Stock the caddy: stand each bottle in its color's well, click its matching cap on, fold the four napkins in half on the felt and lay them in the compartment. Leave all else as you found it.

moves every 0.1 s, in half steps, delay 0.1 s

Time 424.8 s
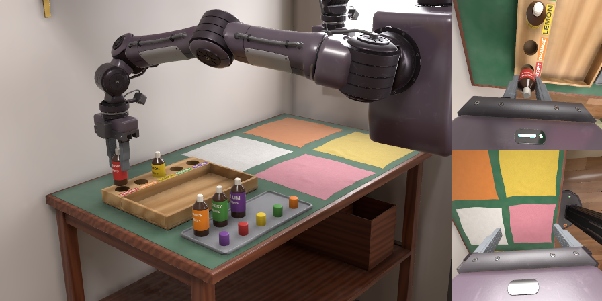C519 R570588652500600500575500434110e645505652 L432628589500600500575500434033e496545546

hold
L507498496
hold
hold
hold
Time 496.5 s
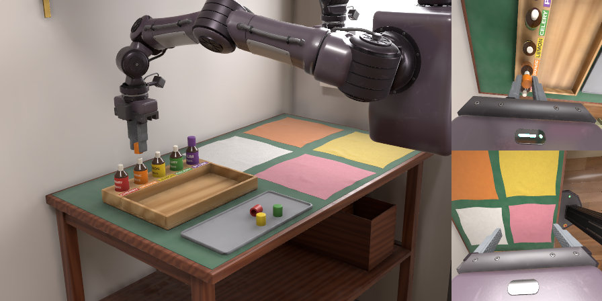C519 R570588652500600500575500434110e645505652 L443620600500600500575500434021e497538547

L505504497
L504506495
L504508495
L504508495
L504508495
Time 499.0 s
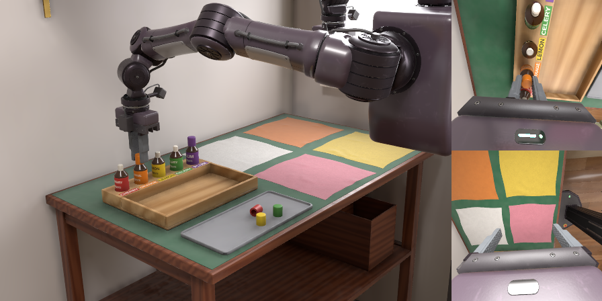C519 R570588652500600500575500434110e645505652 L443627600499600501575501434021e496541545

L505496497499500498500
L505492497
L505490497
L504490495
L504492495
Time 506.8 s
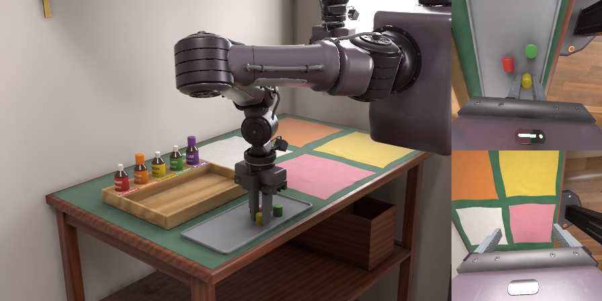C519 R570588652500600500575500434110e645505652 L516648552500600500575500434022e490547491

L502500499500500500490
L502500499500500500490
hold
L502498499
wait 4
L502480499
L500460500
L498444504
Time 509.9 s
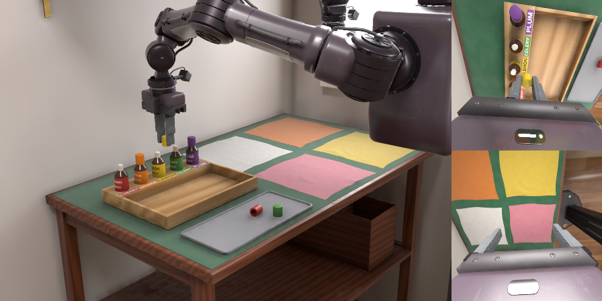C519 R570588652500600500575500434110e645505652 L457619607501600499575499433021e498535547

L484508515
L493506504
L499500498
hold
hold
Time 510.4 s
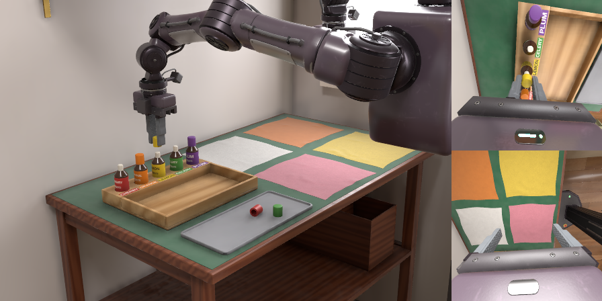C519 R570588652500600500575500434110e645505652 L453620610500600500575500433021e501538552

hold
hold
hold
L505500492
hold
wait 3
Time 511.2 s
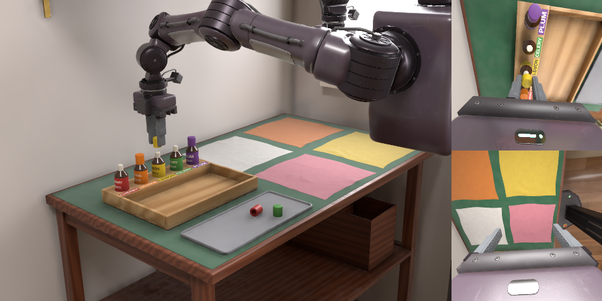C519 R570588652500600500575500434110e645505652 L453620610500600500575500433021e500538551

L502500496
L502502496
L502506496
L502506496
L502506496
L504506495
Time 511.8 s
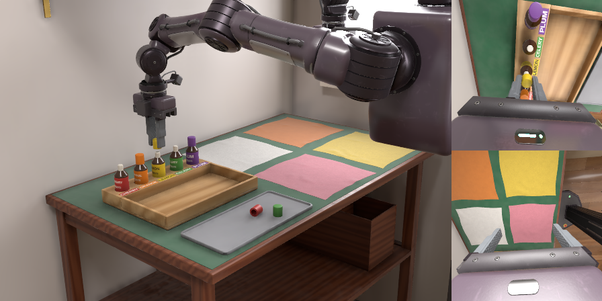C519 R570588652500600500575500434110e645505652 L453622610500600500575500433021e500539552

L504508495
L501508494
L502506496
L502506496
L502506496
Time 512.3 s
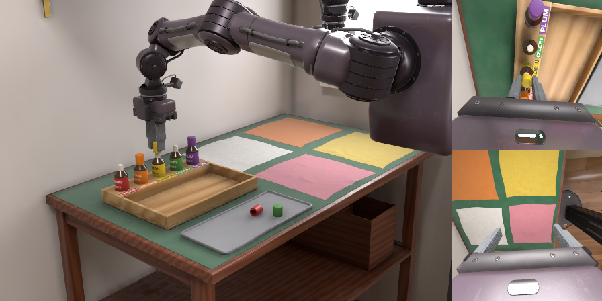C519 R570588652500600500575500434110e645505652 L453624610500600500575500433021e500540552

L502506496
L504508495
L504512495
L502508496
L503506498
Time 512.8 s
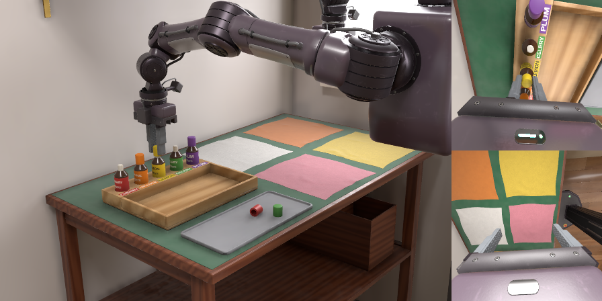C519 R570588652500600500575500434110e645505652 L453626610500600500575500434021e499541552

L503506498
L504506495
L504508495
L504512495
L504514495499500498500
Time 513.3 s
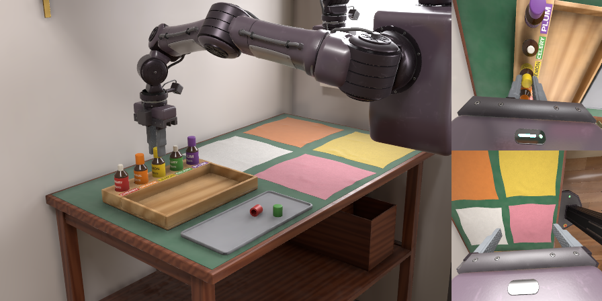C519 R570587652500600500575500434110e645505652 L453627610499600500575500434021e499542552

L501500497500500500500
L502498496
hold
hold
hold
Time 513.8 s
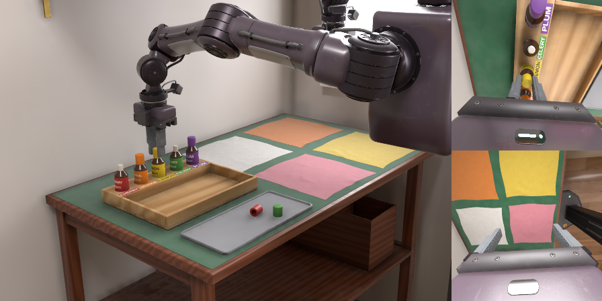C519 R570588652500600500575500434110e645505652 L453627610499600500575500433021e499542551

hold
L504496495499500498500
L504492495
L504490495
L504490495
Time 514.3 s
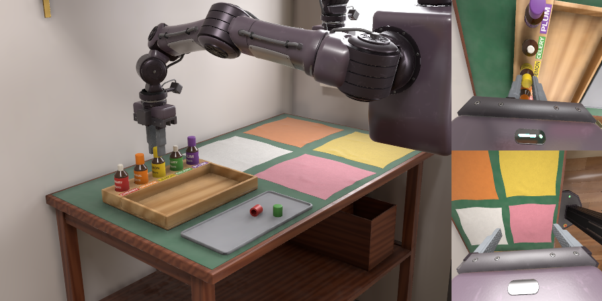C519 R570588652500600500575500434110e645505652 L453626610500600499575499433021e500541552

hold
L502496496
hold
hold
hold
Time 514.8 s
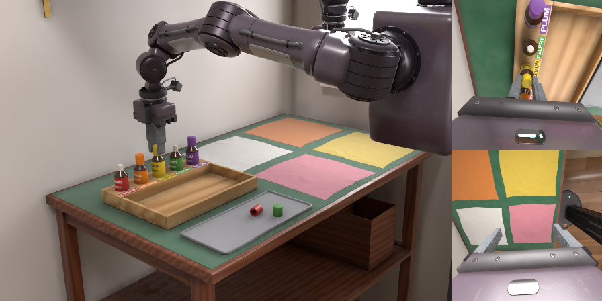C519 R570588652500600500575500434110e645505652 L453626610500600500575500433021e500541552

L504502495
L504506495
L502506496
L502506496
hold
hold
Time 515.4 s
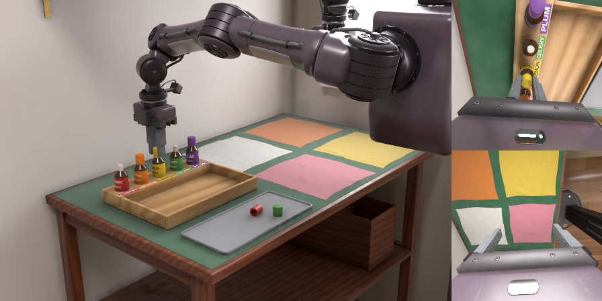C519 R570588652500600500575500434110e645505652 L453627610500600500575499433021e500542552

L502498496500500500515
hold
hold
hold
hold
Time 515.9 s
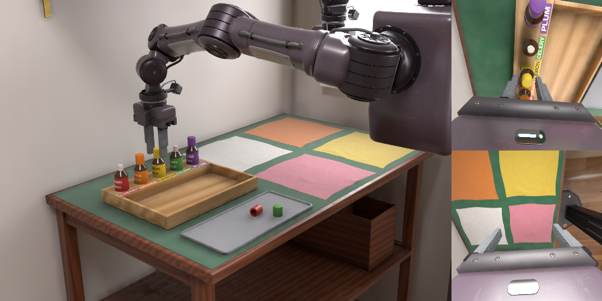C519 R570588652500600500575500434110e645505652 L453627610500600499575499433036e500542552

L504500495
hold
hold
hold
L503478498
L505458497
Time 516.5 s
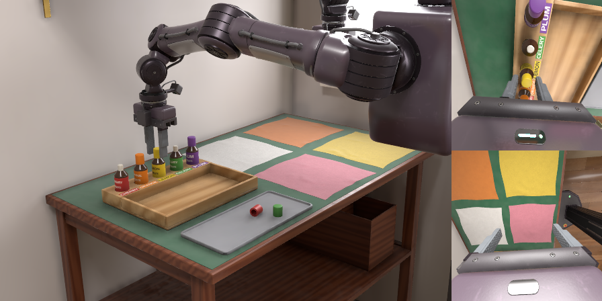C519 R570588652500600500575500434110e645505652 L453626610500600499575499433036e500541552

L516448488
L532454475
L552472462
L570494450e475466416
L577508446e481472422
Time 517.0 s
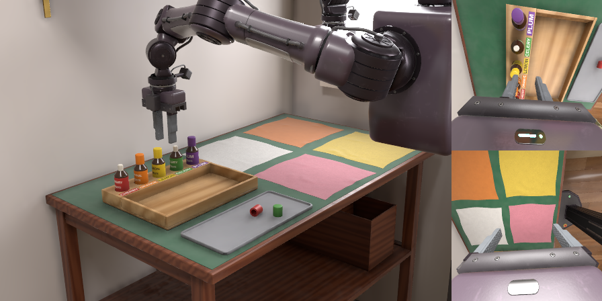C519 R570588652500600500575500434110e645505652 L464617603500600500575500433036e495531536

L580514447e484490430
L580514451e486502440
L578516451e489504445
L578516451e492506450
L578516451e494508457
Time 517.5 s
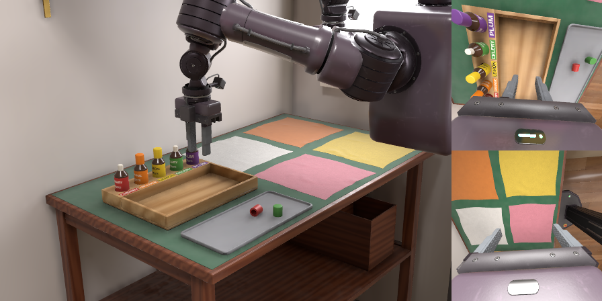C519 R570588652500600500575500434110e645505652 L485621589500600500575500434036e491530518

L578516451500500500500e494510461
L578516451e495510463
L578518451e497510469
L578516451e498510475
L578516451e498508478
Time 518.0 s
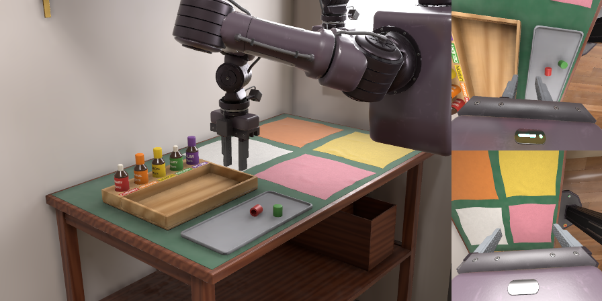C519 R570588652500600500575500434110e645505652 L507626575499600500575501434036e490533507

L578516451e498508485
L576520452e496508490
L571524455
L551536468
L527546483
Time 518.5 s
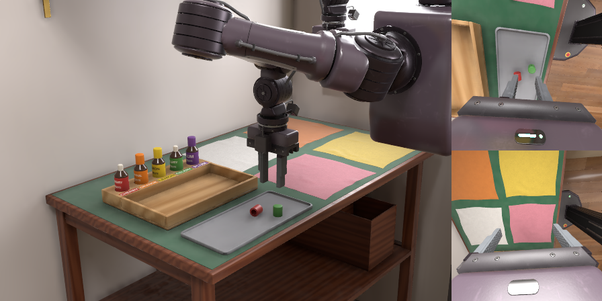C519 R570588651500600500575500434110e645505652 L525633564499600500575501434036e489536506

L510542494
L502530499
L501524497e496522505
L502520496
L502518499
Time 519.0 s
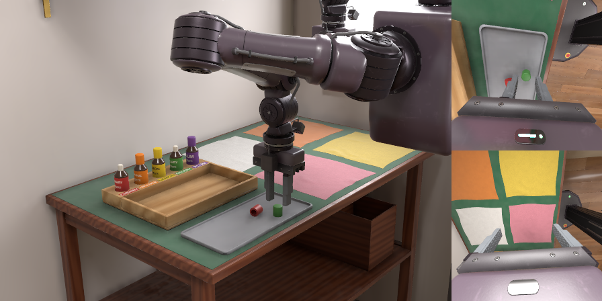C519 R570588652500600500575500434110e645505652 L526642563500600500575500434036e488542508

L502520499
L500520500
L500516500
L502512499
L503510498
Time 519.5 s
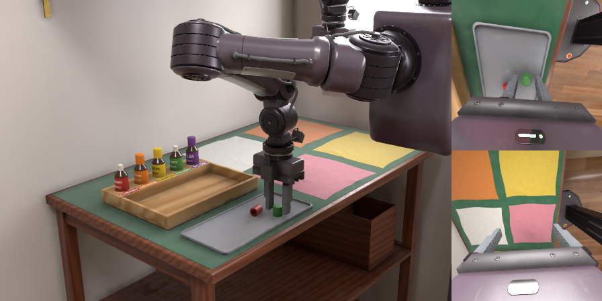C519 R570588652500600500575500434110e645505652 L526647563500600500575500434036e487545510

hold
hold
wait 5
L498500501
hold
L500498500
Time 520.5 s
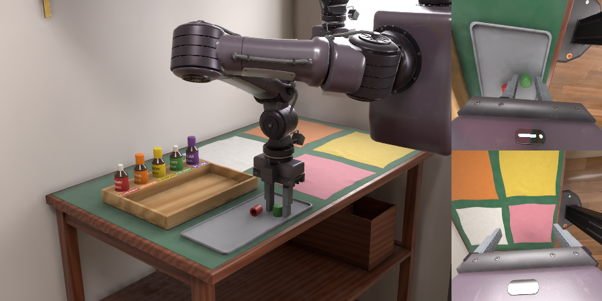C519 R570588652500600500575500434110e645505652 L526648563500600500575500434036e487545510

hold
hold
L502500499500500500489
hold
hold
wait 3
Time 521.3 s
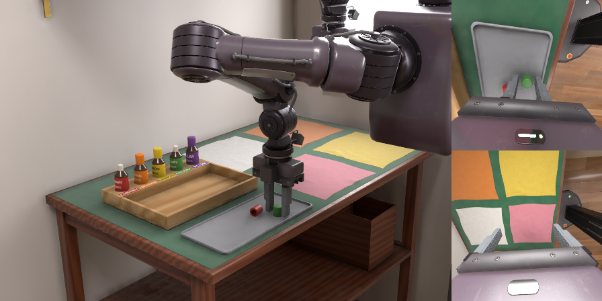C519 R570588652500600500575500434110e645505652 L526648563500600500575500434025e487545510

L502498499500500500493
hold
L502498499500500500490
hold
hold
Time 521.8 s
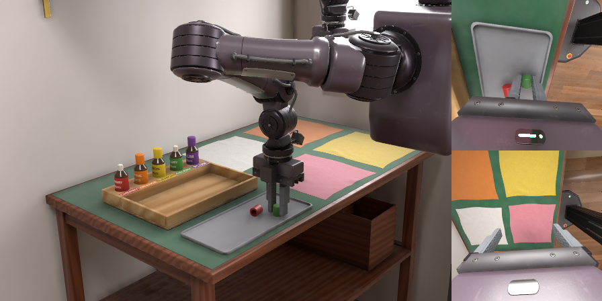C519 R570588652500600500575500434110e645505652 L526648563500600500575500434021e487545510

hold
L502480499
L500460500
L497444502
L489436509
L472446527e506468498
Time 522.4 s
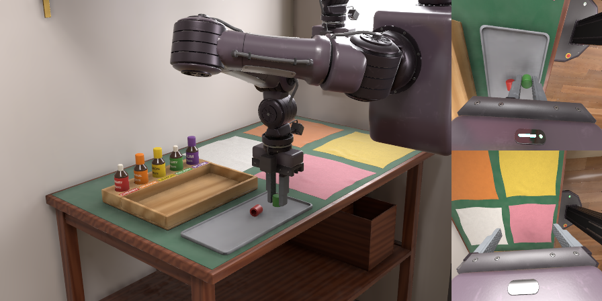C519 R570588652500600500575500434110e645505652 L525638564500600500575500433021e488540507

L452462545e505474511
L442472554e503480519
L441476556
L443476555
L443478555e505476535
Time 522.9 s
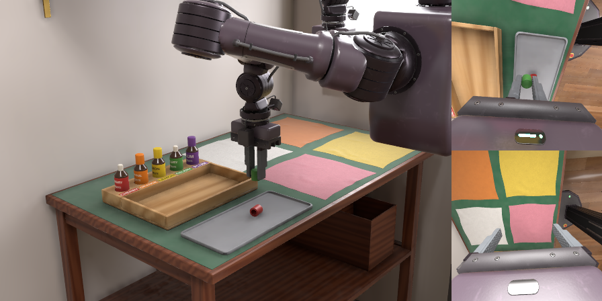C519 R570588652500600500575500434110e645505652 L511629577501600499575499433021e490534512

L440478555e512468545
L440476555501500502500e511476543
L441476556e509488544
L440476555e510492548
L440478555e512494552
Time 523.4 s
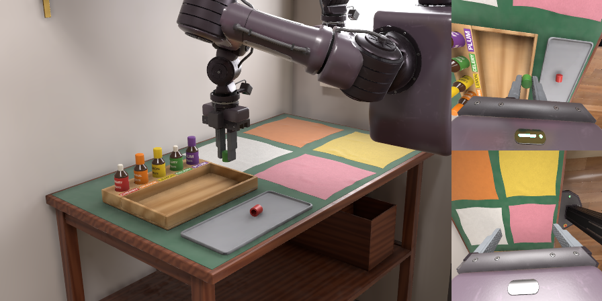C519 R570588652500600500575500434110e645505652 L494622593500600500575500433021e492529524

L440478555e515496557
L441482556
L441484556
L440492555
L439498553
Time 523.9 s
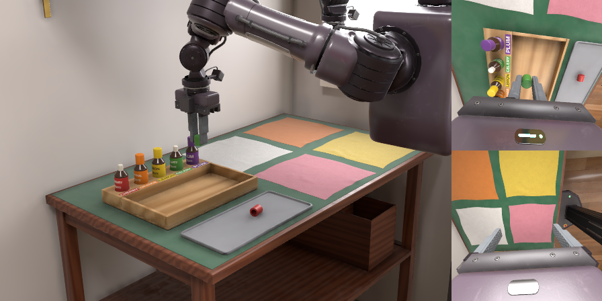C519 R570588652500600500575500434110e645505652 L477618610500600500575499433021e498529542

L446502546
L457506537
L470510524
L483508514
L492504505
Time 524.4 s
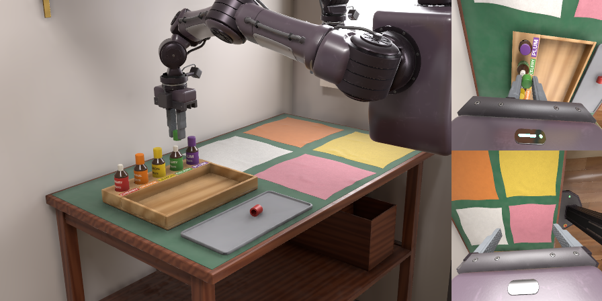C519 R570588652500600500575500434110e645505652 L465620621500600500575500433021e505537558

hold
hold
hold
hold
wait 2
L505500492
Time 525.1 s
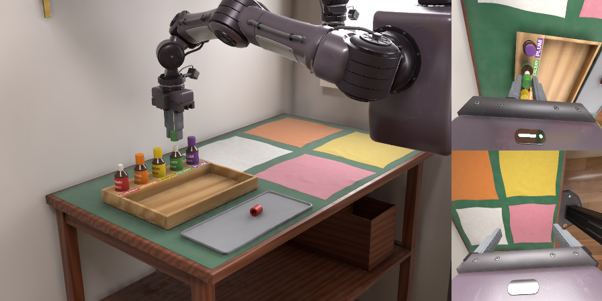C519 R570588652500600500575500434110e645505652 L464620621500600500575500433021e506537559

hold
hold
hold
hold
L501502494
L503504493
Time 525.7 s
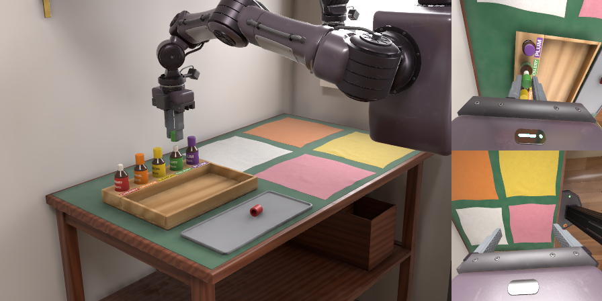C519 R570588652500600500575500434110e645505652 L464620621500600500575500433021e505537558

L504506495
L502506496
L501508494
L503508493
L504508495
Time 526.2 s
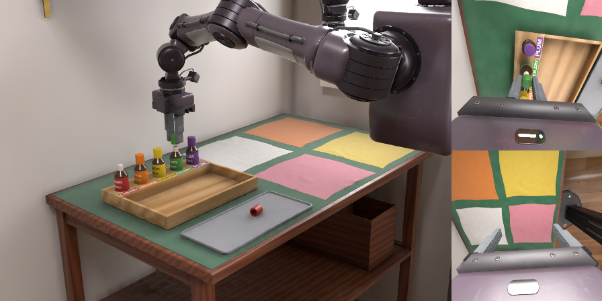C519 R570588652500600500575500434110e645505652 L464623621500600500575500433021e504538557

L502508496
L502508496
L502508496
L502508496
L502512496
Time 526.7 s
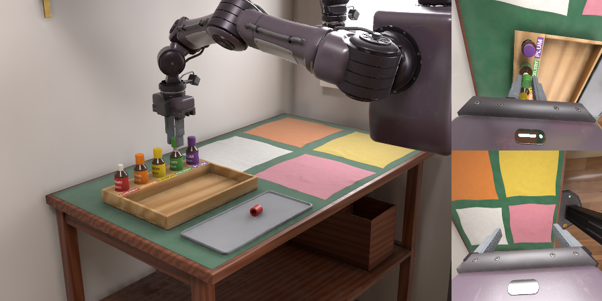C519 R570588652500600500575500434110e645505652 L464624621500600500575500433021e504539557

L502516496
L501500497500500500500
hold
L502500496
hold
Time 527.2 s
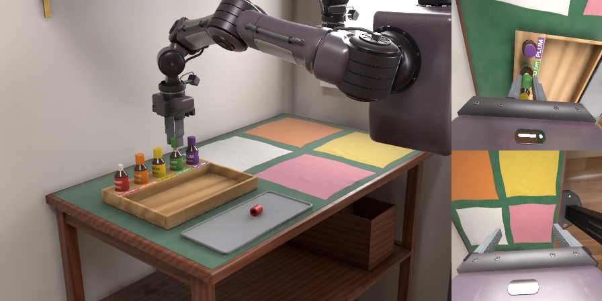C519 R570588652500600500575500434110e645505652 L464624621500600500575500433021e504539557

hold
hold
hold
hold
L501498497499500498500
L502500496
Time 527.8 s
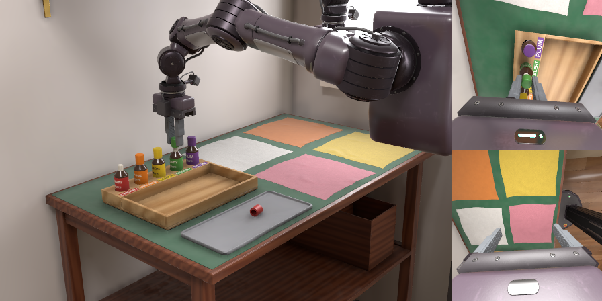C519 R570588652500600500575500434110e645505652 L464624621500600500575500434021e504539558

L502504496
L502506496
L501508494
L503510493
L502508496
